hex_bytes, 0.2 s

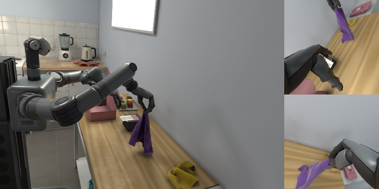R 57 409 974, 15 99 0, 99 -15 -6, 0, tips 16 45 121, 24 56 125, 6 56 124, -13 50 121. L -162 491 1189, 1 100 -1, -99 1 14, 96, tips 17 13 122, 29 -106 123, 6 -107 125, -18 -107 121. Base. Camera 1478, 3 32 95, 100 -9 0

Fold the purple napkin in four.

70F7E36E27C37F983FFFF800800800800800800800800800800800800800800800800800800000800800800800800800800800800800800800800800800
